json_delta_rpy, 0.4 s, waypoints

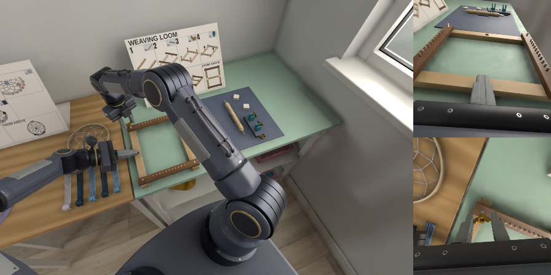R 633 -59 64, 0 0 -100, 27 -96 0, 29. L 508 -21 31, -16 -90 -41, -98 18 0, 0. Base. Head -35 56. Camera 29 -41 703, 46 -32 -83, -57 -82 0

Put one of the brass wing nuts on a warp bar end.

{"right": {"position": {"x": 1.6, "y": -1.0, "z": -8.0}, "grip": 0.00}, "left": {"position": {"x": 0.7, "y": 4.8, "z": -15.3}, "rotation": {"roll": 2.7, "pitch": -0.3, "yaw": 0.2}}, "base": {"forward": 0.0, "left": -0.1, "turn_left": 0.0}, "head": {"pan": 0.1, "tilt": 0.0}}
